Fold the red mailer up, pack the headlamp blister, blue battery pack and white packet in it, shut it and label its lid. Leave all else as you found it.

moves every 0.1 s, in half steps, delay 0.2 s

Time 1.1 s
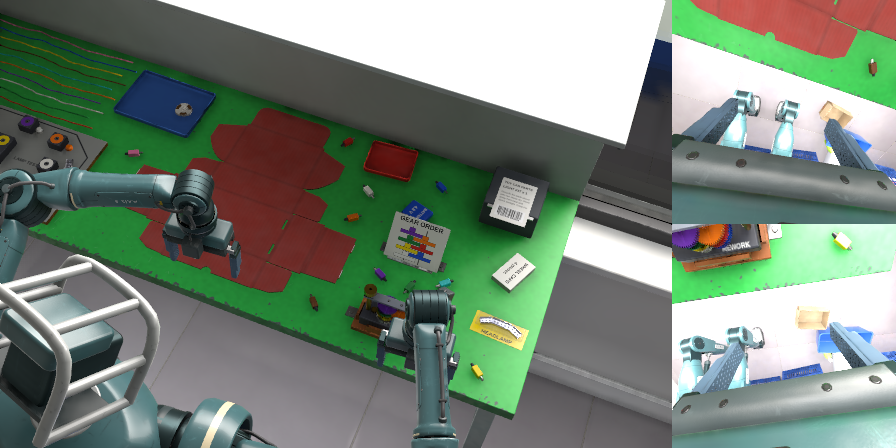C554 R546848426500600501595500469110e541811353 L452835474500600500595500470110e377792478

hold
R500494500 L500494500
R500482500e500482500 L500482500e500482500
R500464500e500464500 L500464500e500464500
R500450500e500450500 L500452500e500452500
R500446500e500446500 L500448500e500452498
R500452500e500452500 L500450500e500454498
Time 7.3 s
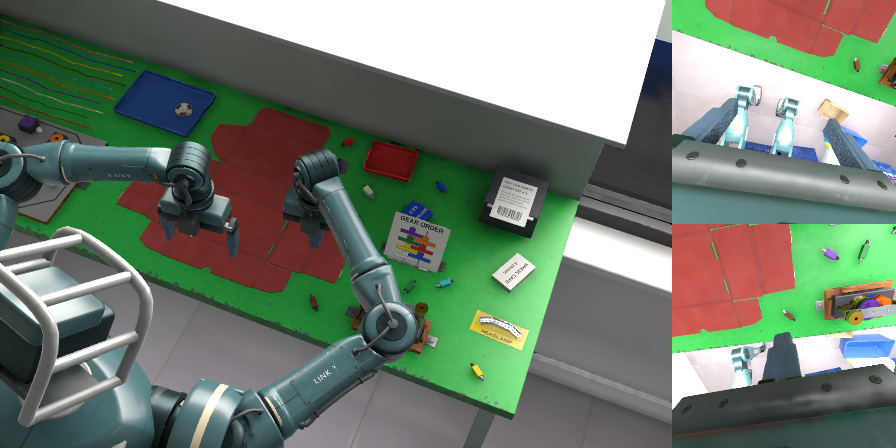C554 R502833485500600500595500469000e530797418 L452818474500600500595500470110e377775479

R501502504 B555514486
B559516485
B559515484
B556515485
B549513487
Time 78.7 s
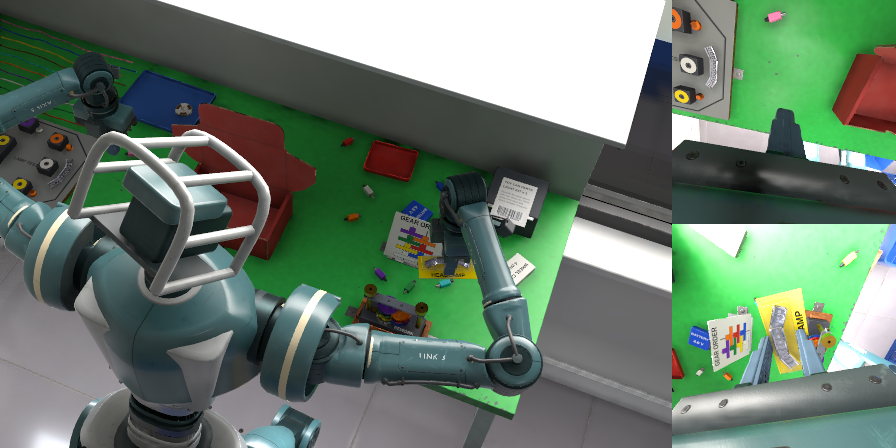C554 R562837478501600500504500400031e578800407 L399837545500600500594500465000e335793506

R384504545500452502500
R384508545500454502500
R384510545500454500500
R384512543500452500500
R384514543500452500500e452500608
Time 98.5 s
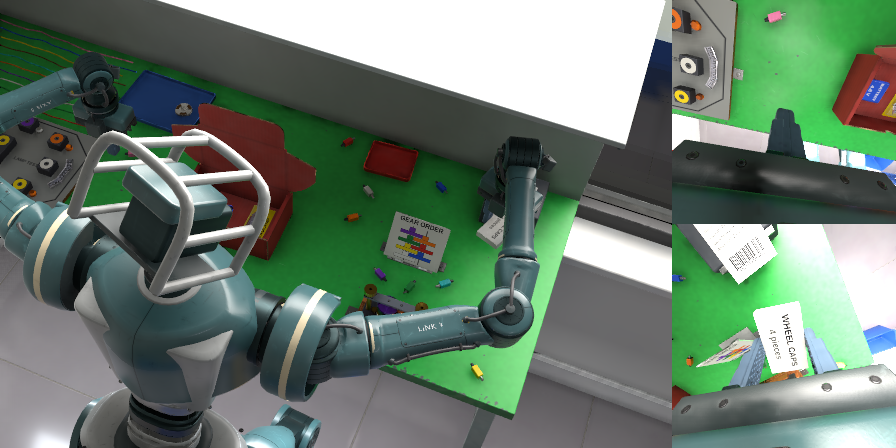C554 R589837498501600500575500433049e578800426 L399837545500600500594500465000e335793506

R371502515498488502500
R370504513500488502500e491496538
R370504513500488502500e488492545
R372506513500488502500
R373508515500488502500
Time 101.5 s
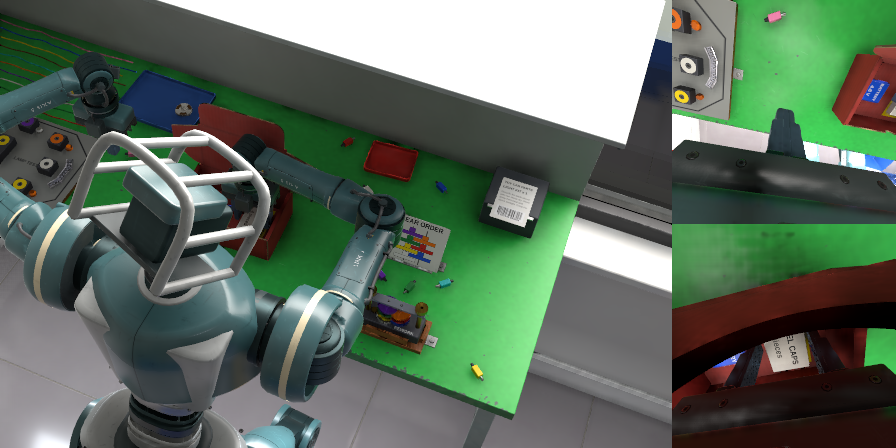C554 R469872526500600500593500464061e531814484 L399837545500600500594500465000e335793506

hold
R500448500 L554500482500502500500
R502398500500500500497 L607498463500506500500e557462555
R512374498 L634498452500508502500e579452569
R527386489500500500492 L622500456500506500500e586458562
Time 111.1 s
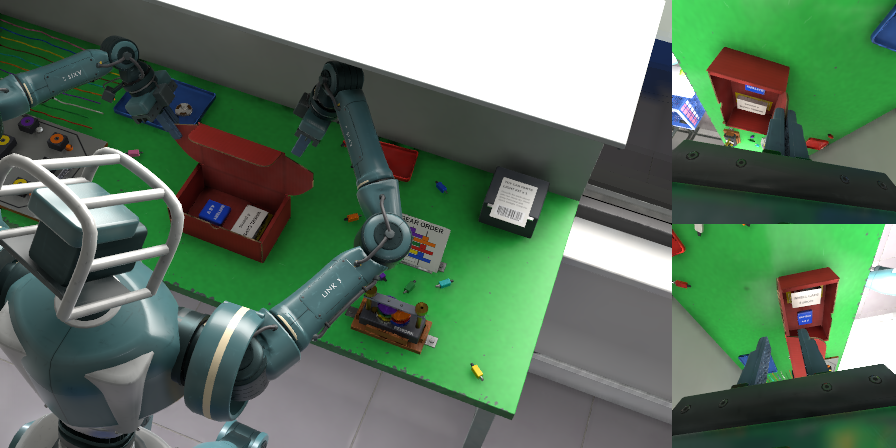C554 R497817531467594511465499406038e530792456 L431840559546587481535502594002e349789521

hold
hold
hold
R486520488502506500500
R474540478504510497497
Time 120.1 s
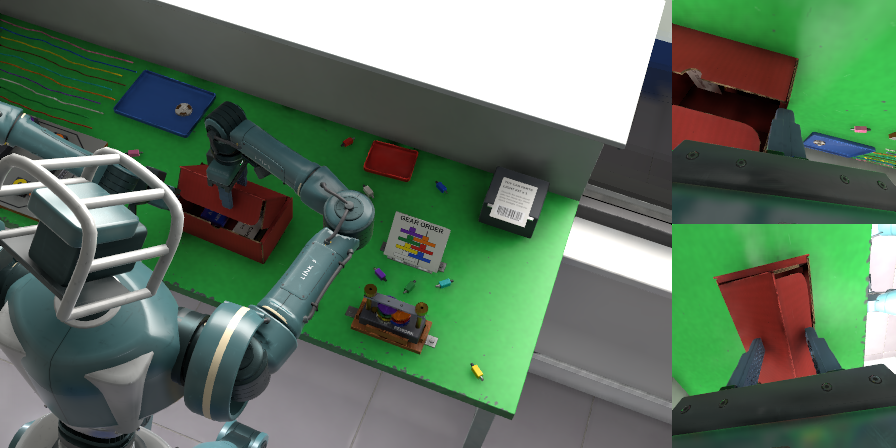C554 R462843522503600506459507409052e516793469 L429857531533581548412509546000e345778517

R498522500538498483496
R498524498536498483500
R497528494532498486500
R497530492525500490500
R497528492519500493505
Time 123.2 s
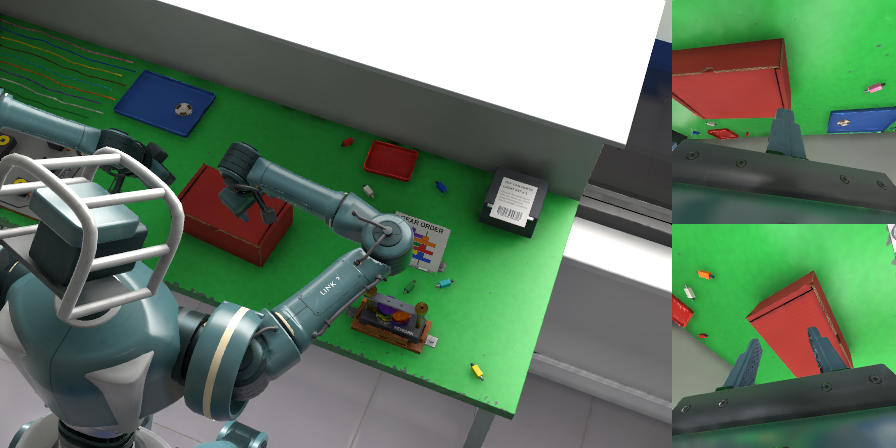C554 R473841513509595530429527435059e531791455 L429843532533586539431493572000e341767511

R628490489525590526500 L495498505507574537500
R628490487525588526490e538510404 L495496505506572535500
R630490487525588528500 L495496507506572535500e523496504
R632490487526586530495 L495496507506574535500
R630494487528578534500 L497496507506574532500
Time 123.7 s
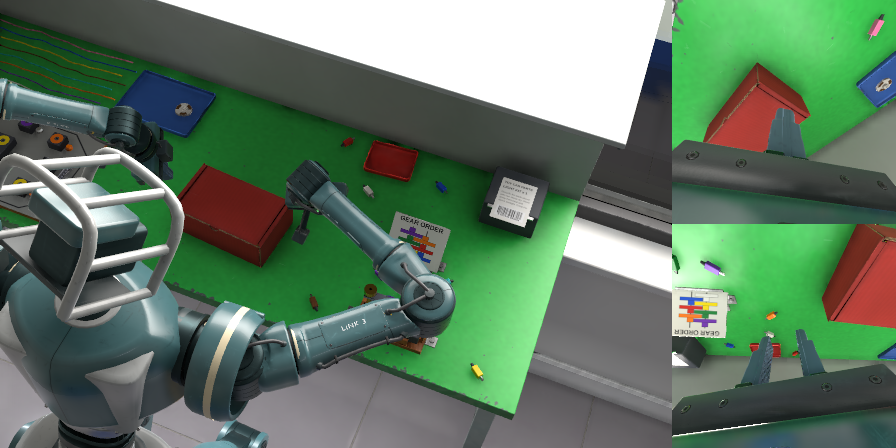C554 R510837509516589543403507521030e546795429 L428841533522594525501475597000e344766511

R632496489535570536500 L495498507503576526500
R634498488539560538500 L497498507502578520500
R632500489542552539500 L499498506499578516500e505512507
R632502487544552539500 L501498506497578515500
R632500487545552539500 L501498506496578513500
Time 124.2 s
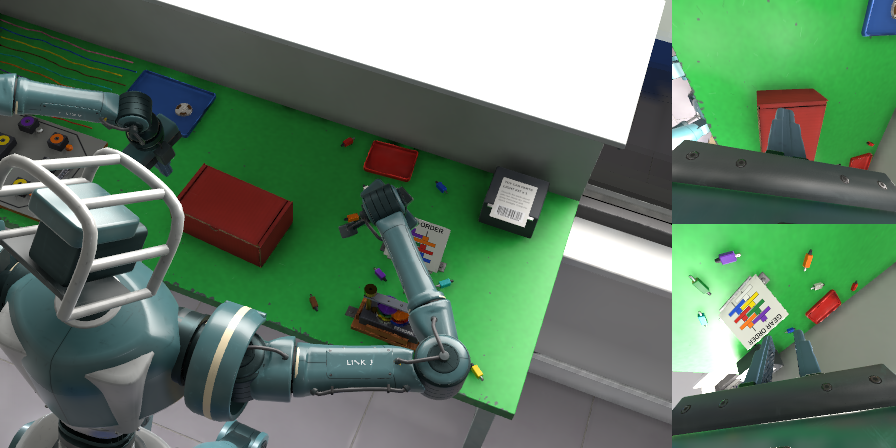C554 R542836506519581555434469569026e550800404 L427840535513598518561478576000e348767513

R634500486545552539500 L499500506496580513500
R634500486545550539500 L499500506496580513500
R636502488544550539500 L499498506496580513500e516512509
R629510493541548535500 L499498506496580513500
R601544519529534525500 L497498507496580513500
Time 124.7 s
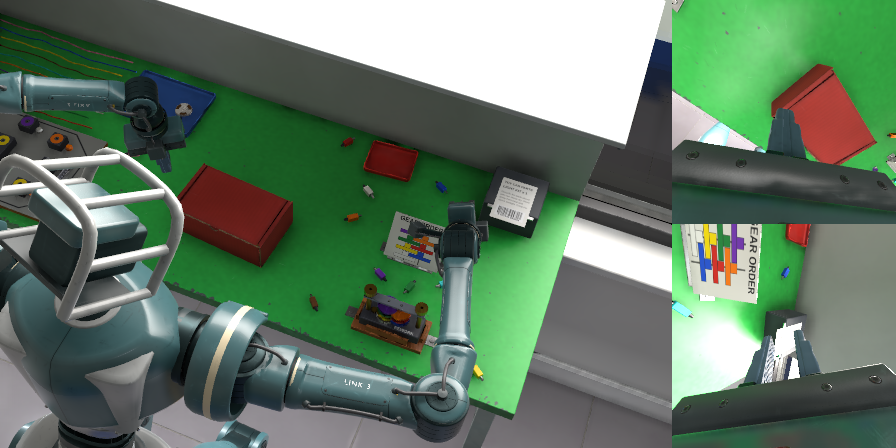C554 R577836503523562575488426566026e548802388 L427840536509599506598491517000e350772516

R564576541517518513500 L497500507496574511500
R529562537 L499500506497546507500
R509526515 L500500502498518502500
R498502502
R496500501500500500500
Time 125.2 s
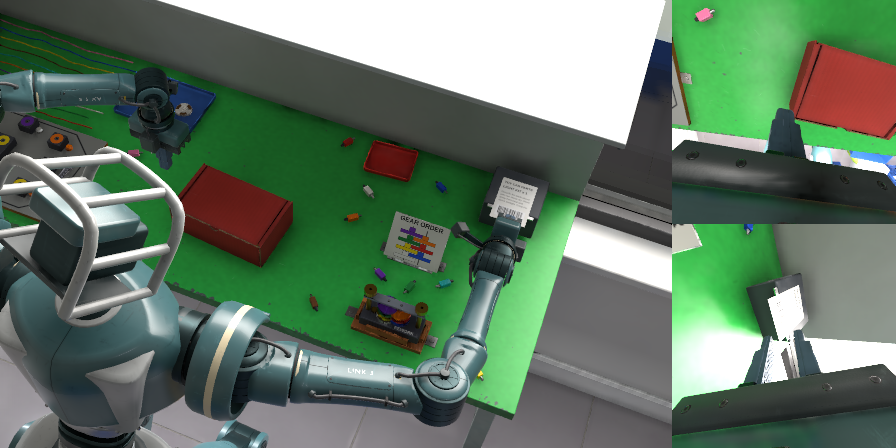C554 R600847507533550580519413546026e550806396 L426839538500600500589500455000e354775518

hold
hold
R506520521e503500528
R511540541
R515542548500502500500
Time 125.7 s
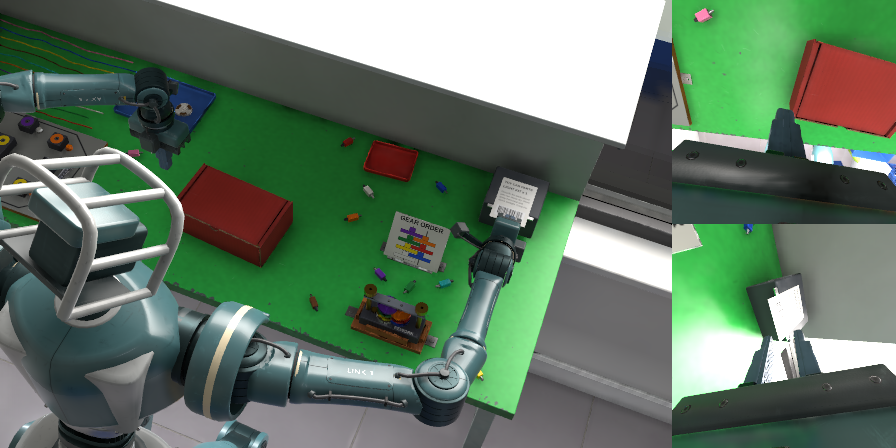C554 R600847507533550580519413546026e550806396 L426839538500600500589500455000e354775518

R515536540
R515524536
R514516532500500500484
R509506519
R505496505500500498479
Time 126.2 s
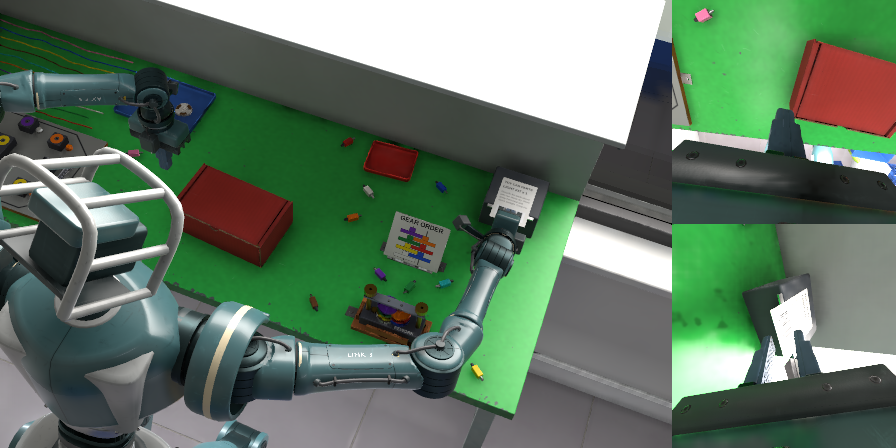C554 R603856519533550580520413546025e550810410 L426839538500600500589500455000e354775518

R502492500
R500492500
hold
L500500500
hold
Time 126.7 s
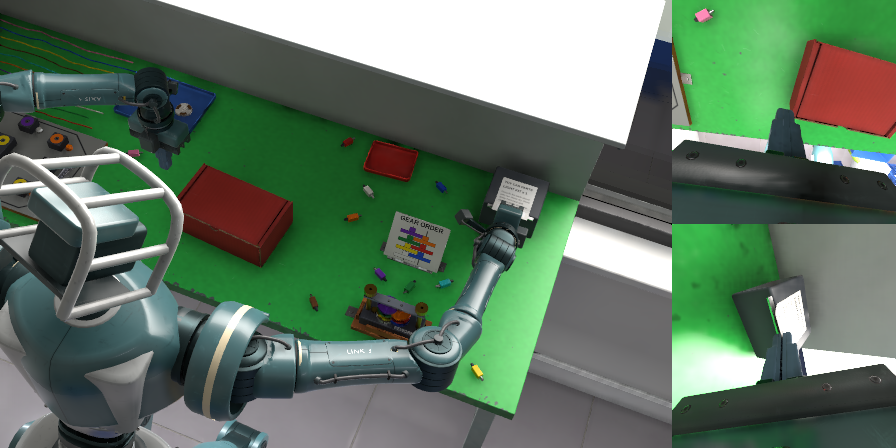C554 R604854521534548581519412545000e549811413 L426839538500600500589500455000e354775518

hold
R499498496
R500490498
R502478502
R501468508
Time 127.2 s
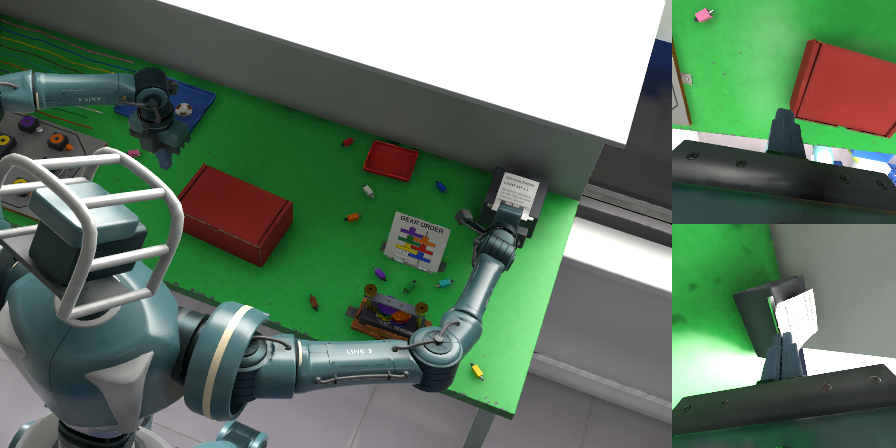C554 R604854520534549580519413546000e549811413 L426839538500600500589500455000e354775518

R504460511
R505454515
R506436511
R499422506
R482412503500494502500
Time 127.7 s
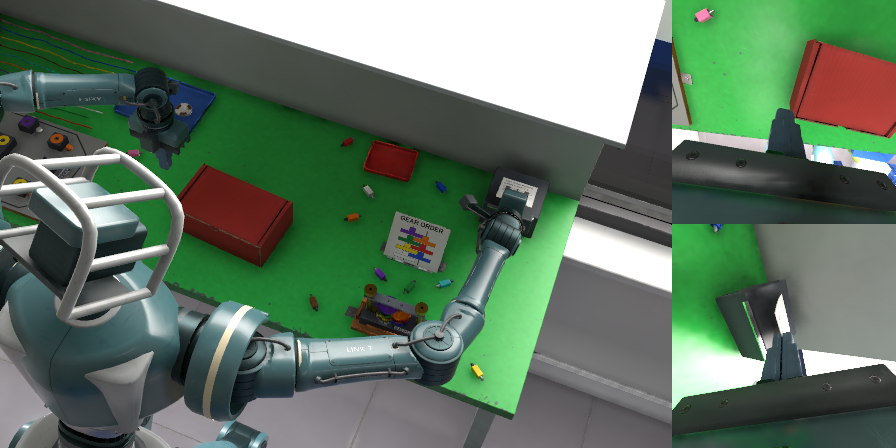C554 R605844523533550580519413546000e549808414 L426839538500600500589500455000e354775518

R460416503502486502500
R419444504504474501500
R385474502504462501500
R368494501505456503500
R366498500505456503500
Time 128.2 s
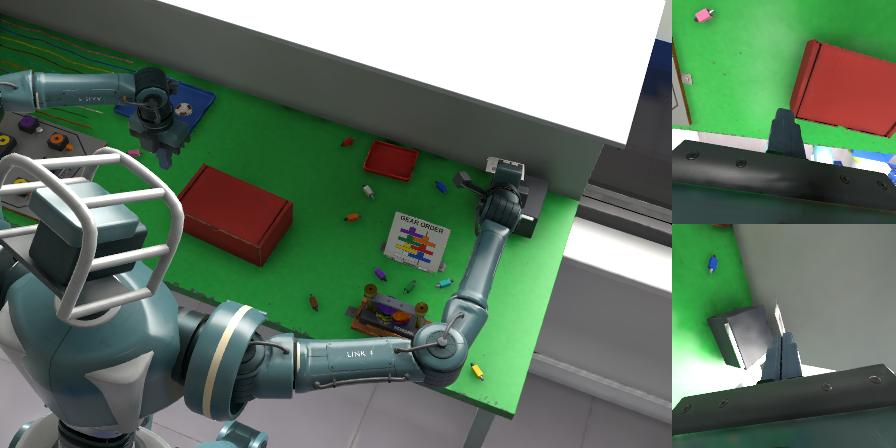C554 R593826524522548585513413547000e550803410 L426839538500600500589500455000e354775518

R362500498505454503500
R362498498507454503500
R362500498507454503500
R363502496505454503500e500504500
R363500496505454503500e501500504
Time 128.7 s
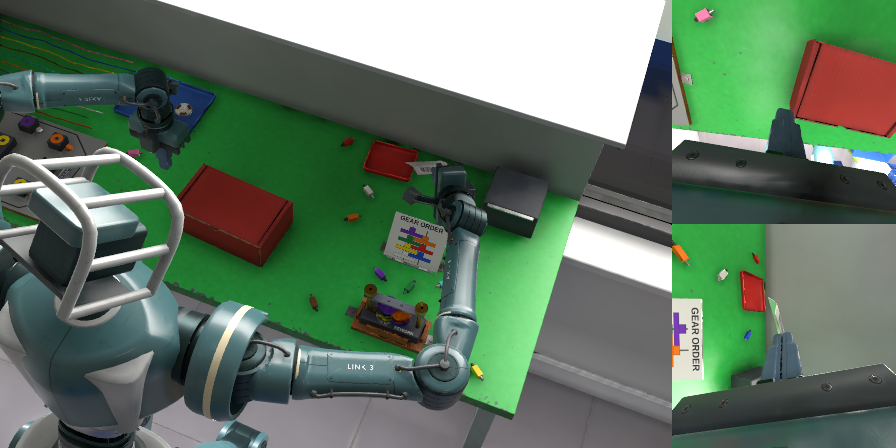C554 R562825523489545589498411545000e550804402 L426839538500600500589500455000e354775518

R363498496507454503500
R363498494507454503500
R364500492505456503500
R366498491505456503500
R366498491504456501500
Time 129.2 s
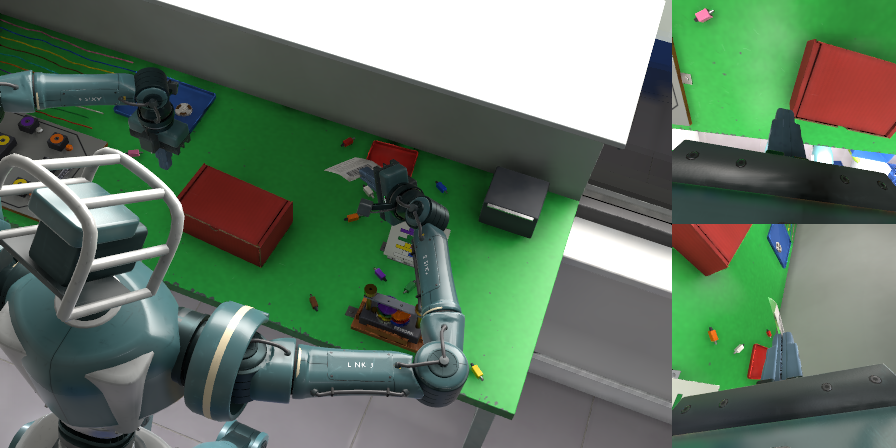C554 R522824522451540577481408535000e550806404 L426839538500600500589500455000e354775518

R366498491506454501500
R368500491507456503500
R373510494505460503500
R378524501505464503500
R395554515503476504500
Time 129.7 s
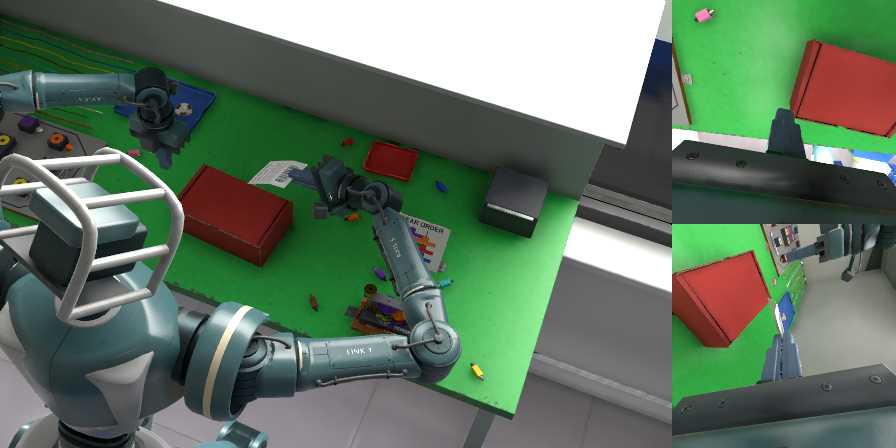C554 R487824520423535554471406521000e549810416 L426839538500600500589500455000e354775518

R421572524503490504500
R455554518
R485520507
hold
hold
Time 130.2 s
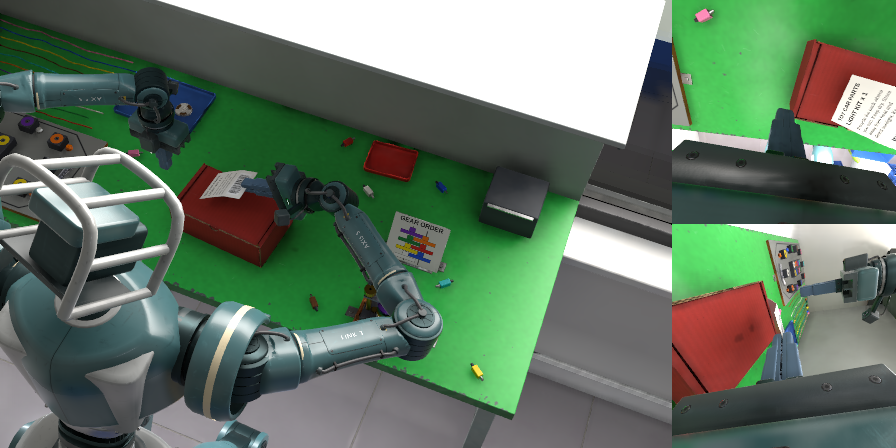C554 R467836523416532543471405514000e544819431 L426839538500600500589500455000e354775518

hold
R500500500
Re503482504
Re505468505
Re505464505
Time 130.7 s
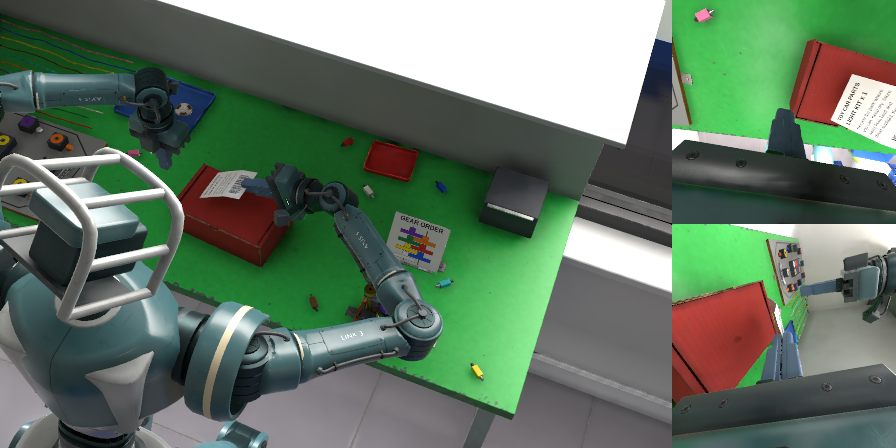C554 R467836523416532543471405514000e544819431 L426839538500600500589500455000e354775518

Re505468503
Re503466506
Re503462506
R500500500 Le504492497
hold
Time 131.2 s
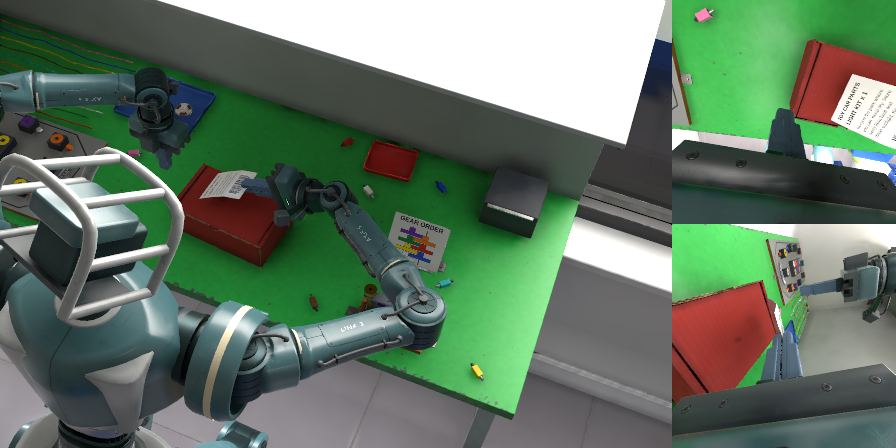C554 R467836523416532543471405515000e545811432 L426839538500600500589500455000e354775518

hold
hold
R494520503501500504500 L530504497
R489538506503502508500 L562508493
R493544505505502507500 L578512492
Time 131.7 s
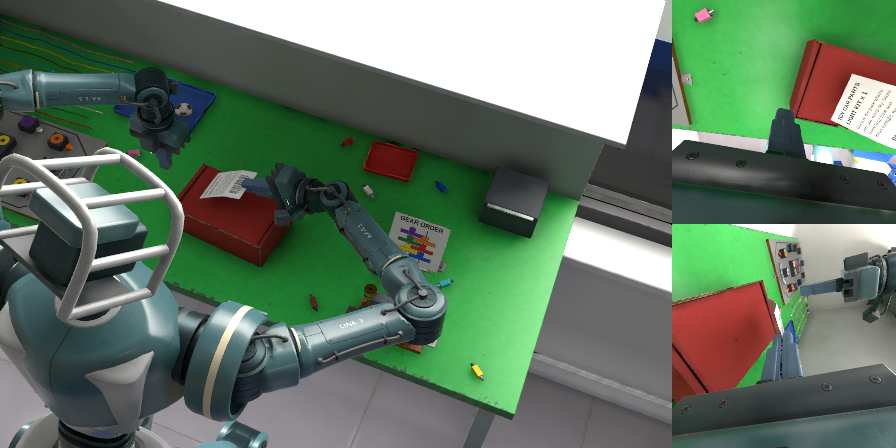C554 R467837523416532543471405514000e545808433 L427839538500600500589500455000e354774517

R498538502505500507500 L574514491500502500500
R502534500 L565524488
R508532497 L557540488500500500500
R511528494500500502500 L541550489
R511528494501500504500 L525552490
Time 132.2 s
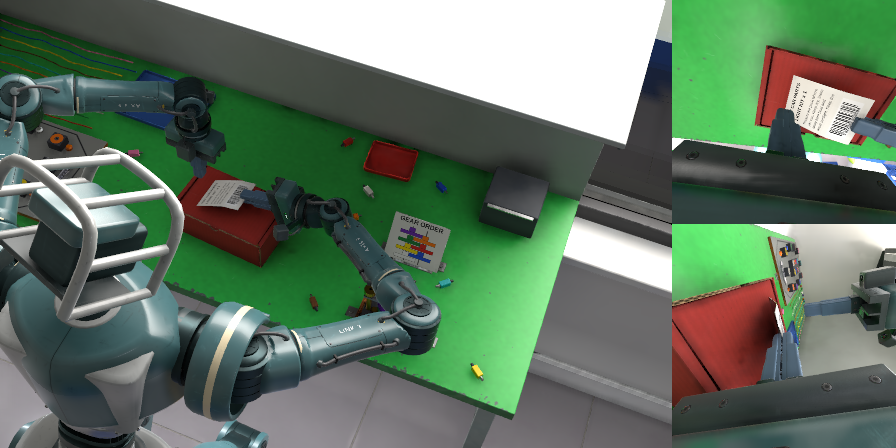C554 R466847524414526544477403511000e543817433 L445844535500600500589500454000e371777519

R505526495503500506500 L511546494e513514502
R504520499503502508500 L504536497
R502512500 L500528500
R500504500500500502500 L500524500
L500516500
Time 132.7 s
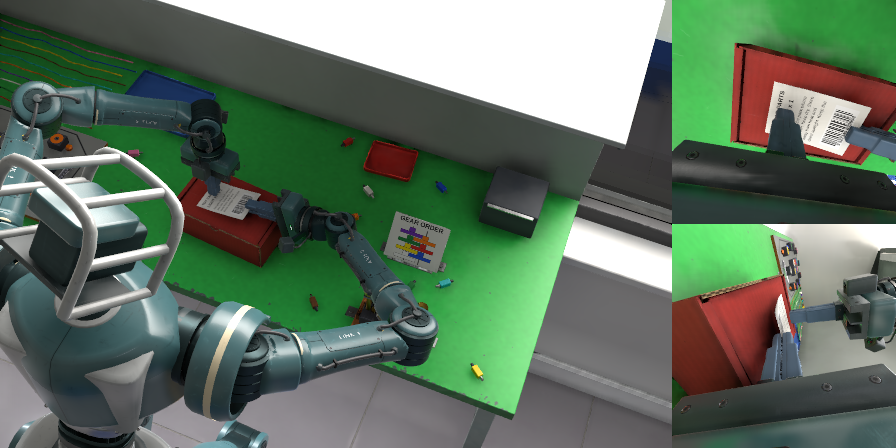C554 R468853523413522545481402510000e542823431 L450855534500600500589500454000e378782520

L500510500
L498508500
hold
hold
R500500500500500500510 L498506500
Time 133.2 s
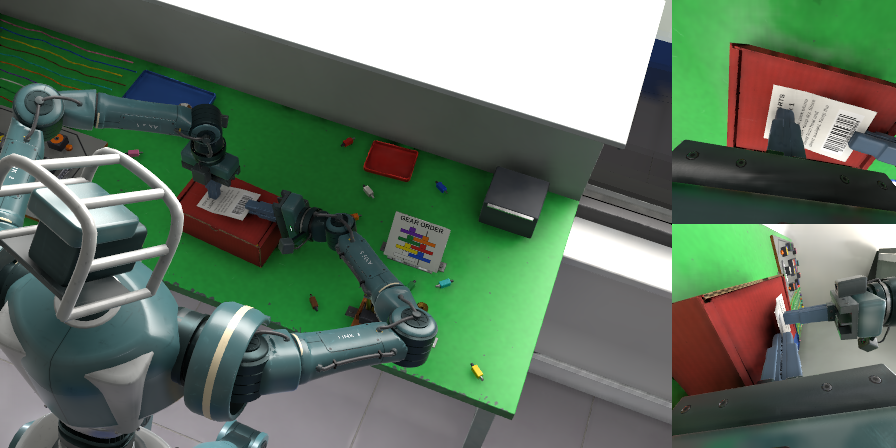C554 R467853523413521545481402510000e542824431 L450858534500600500589500454000e378784520

R500500500500500500508
hold
R502500500500500500503
R508498497
R513496494
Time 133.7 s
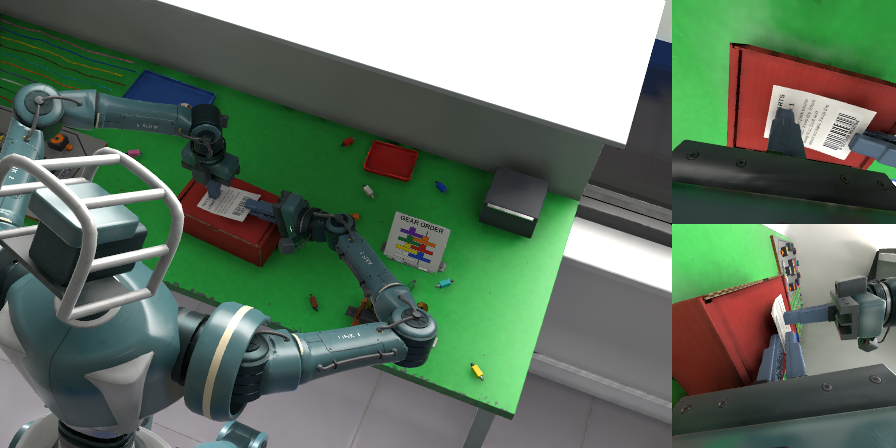C554 R467854523413521545481402510007e542824430 L450858534500600500589500454000e378784520

R521492490
R525488490500498500506 L498502500
R532476484 L498492500
R541466480500500500514 L504482497
R552450474 L532482484
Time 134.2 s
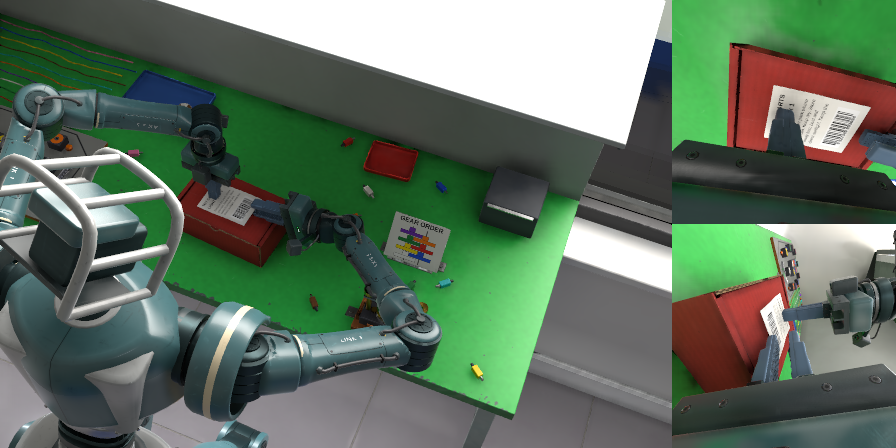C554 R471852521413521545481402509014e544823428 L450858533500600500589500454000e378784520

R561440469500500500519 L556494472
R573436463 L544510476
R576442460 L519518491
R550464473 L502518500
R519488491
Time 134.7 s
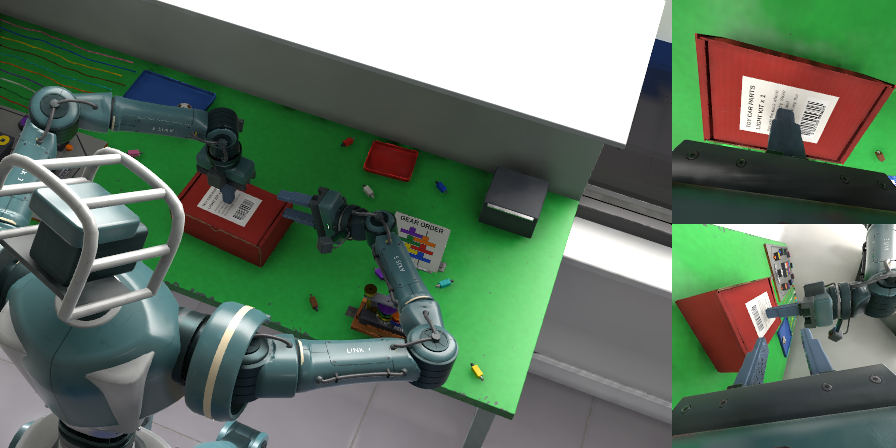C554 R486839514413521545481402509042e548815416 L458856529500600500589500454000e385784519

L500506500
L500504500
L498494500
L504482497
L532482484
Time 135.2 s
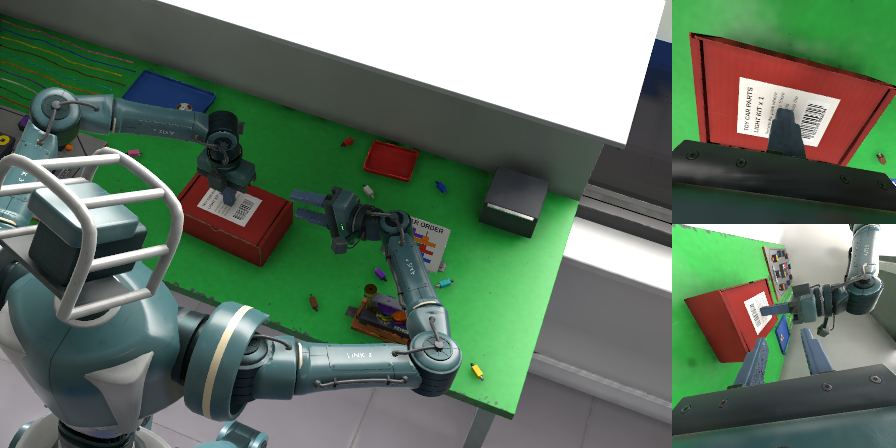C554 R492834510413521545481402509042e549813412 L458858529500600500589500454000e386785519

L556492472
L546510475
L519520491
L500518500
R500500500 L498510502
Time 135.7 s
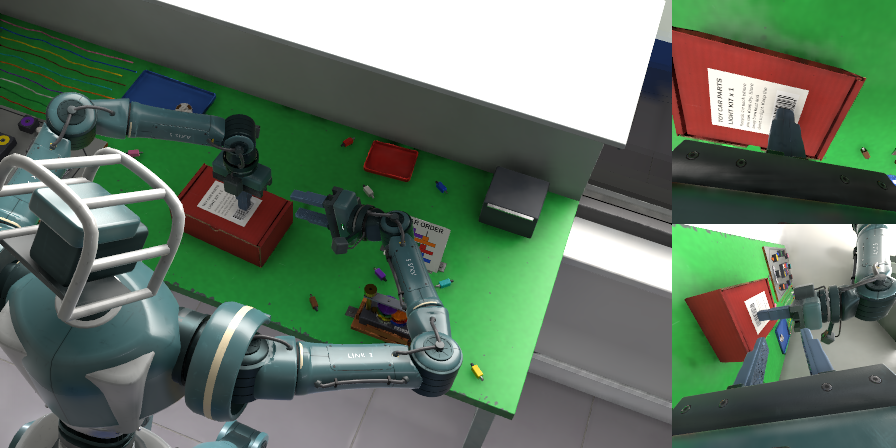C554 R492835510413521545481402509042e549813412 L466857525500600500589500454000e393785516

hold
hold
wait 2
R506498499500500502506 L494468501500500500513e493476497
R511494496500500502513 L486434502500500500527
R513492494500500500500 L463424511
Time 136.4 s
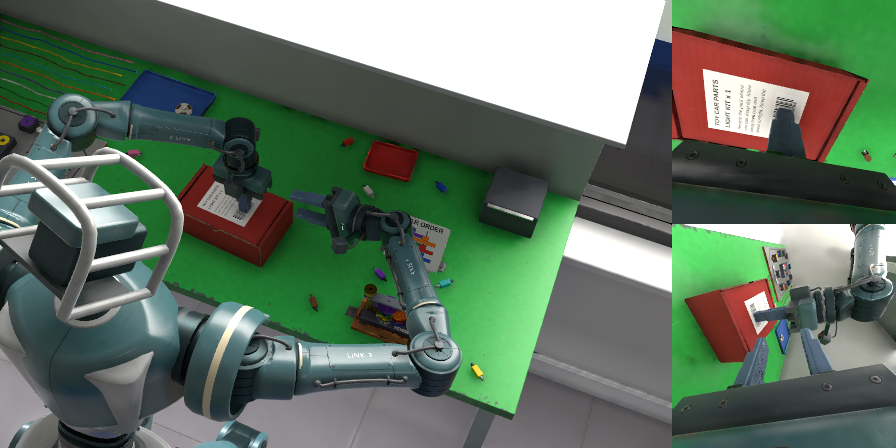C554 R492834510413521545481402509042e549813412 L466858525500600500589500454000e393786516

R511492492500500500506 L438442517500500500529
R511494494 L423458524
R511494494500500500507 L419466527500500500524
R513492494 L417468527
R513492494500500500506 L417468527498500502520e425480499
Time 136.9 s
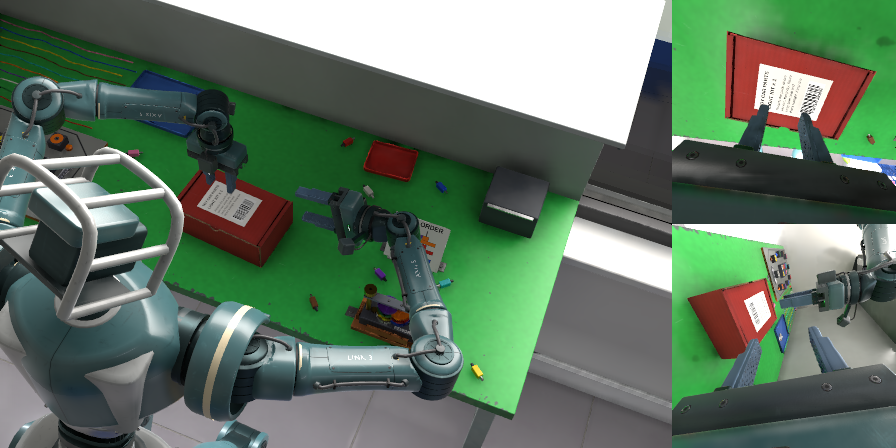C554 R495833509413520545482402509065e549812410 L453842529500600500589500454042e381777518

R513494494 L415468527e424482495
R511494494500500500506 L417468527500500500518e426486493
R511492494 L417468527e425490489
R511492494 L423470524
L450482515
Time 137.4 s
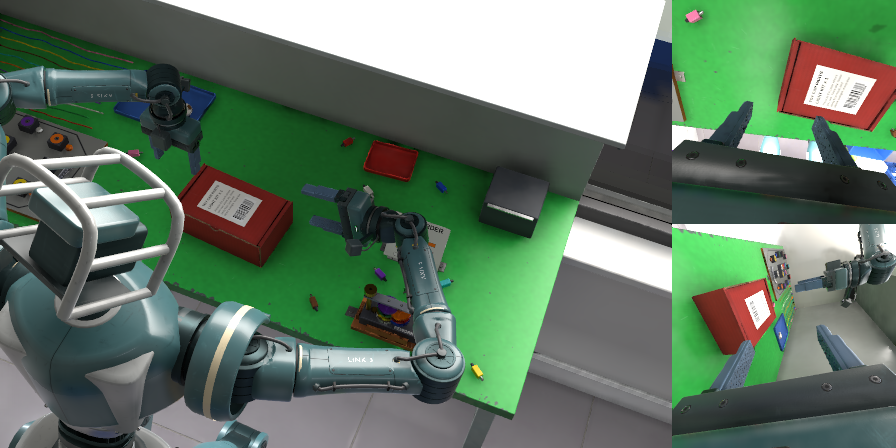C554 R499831507413521545482402509080e550811408 L431834536501600500589499454079e360772517

hold
hold
hold
R500500500
hold
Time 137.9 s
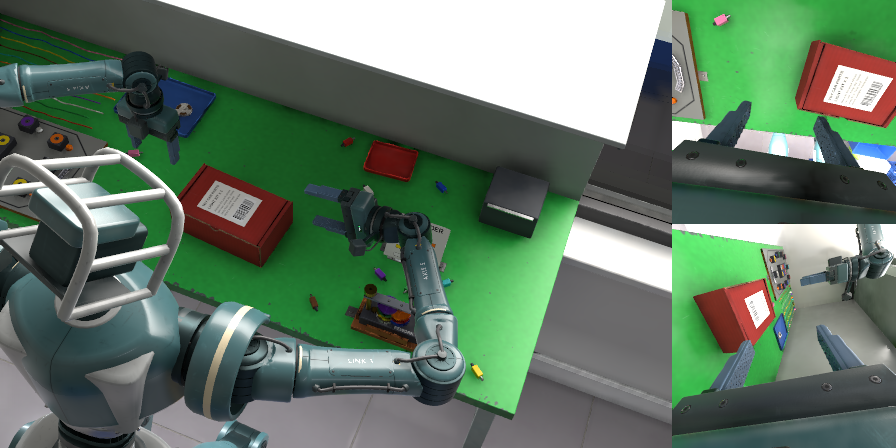C554 R500830506413520545482402509080e550811407 L422830539500600500589500454080e350772516

hold
hold
hold
hold
hold
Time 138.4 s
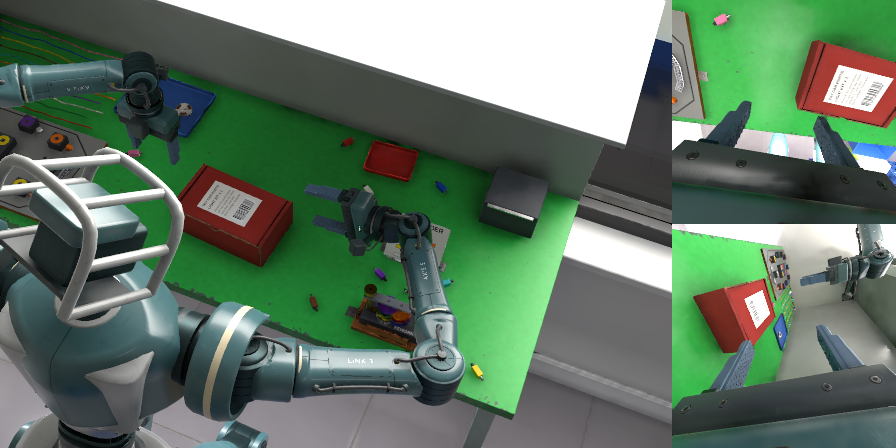C554 R500830506413521545482402509080e550811407 L422831539500600500589500454080e350772516

hold
hold
hold
hold
hold
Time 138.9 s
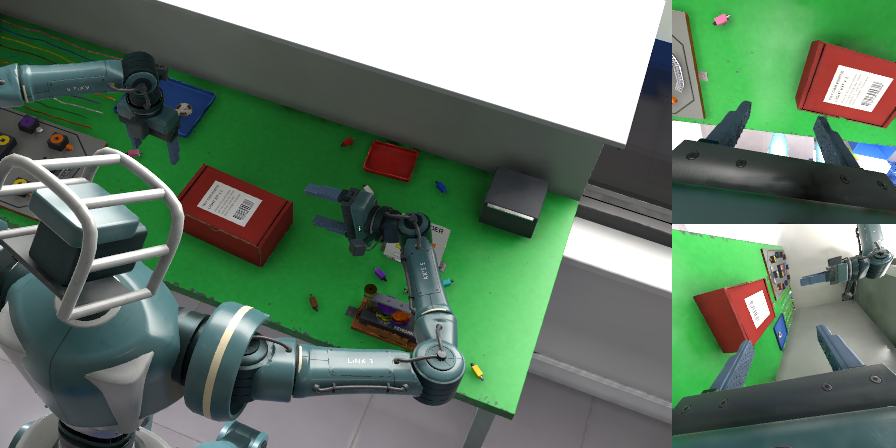C554 R500830506413521545482402509080e550811407 L422831539500600500589500454080e350772516

done
